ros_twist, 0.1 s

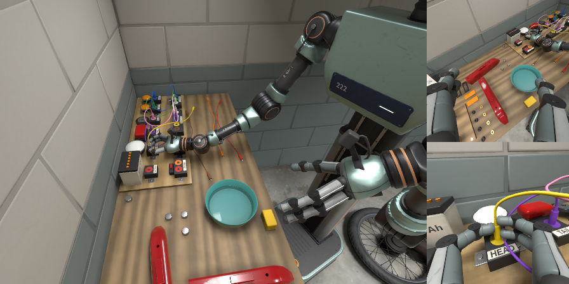R 667 -476 64, 81 -57 -11, -58 -81 -3, 3, tips 0 -13 129, 12 5 131, -12 9 131. L 497 117 365, 56 -56 -61, -79 -57 -22, 126, tips 0 75 145, 12 -74 147, -12 -74 147. Base. Camera 763 257 710, -37 -64 -67, -88 48 2

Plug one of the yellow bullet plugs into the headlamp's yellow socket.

right_twist: {linear: {x: -0.017, y: 0.010, z: -0.035}, angular: {x: 0.06, y: 0.10, z: -0.02}}
right_gripper: {position: 0.000}
right_thumb: {thumb_x: 0.000, thumb_y: 0.000, thumb_z: 0.000}
right_index: {index_x: 0.000, index_y: 0.000, index_z: 0.000}
right_middle: {middle_x: 0.000, middle_y: 0.000, middle_z: 0.000}
left_twist: {linear: {x: -0.003, y: 0.005, z: 0.001}, angular: {x: 0.00, y: 0.00, z: 0.00}}
left_gripper: {position: 0.126}
left_thumb: {thumb_x: 0.000, thumb_y: 0.000, thumb_z: 0.000}
left_index: {index_x: 0.000, index_y: 0.000, index_z: 0.000}
left_middle: {middle_x: 0.000, middle_y: 0.000, middle_z: 0.000}
cmd_vel: {linear: {x: 0.000, y: 0.000}, angular: {z: 0.00}}
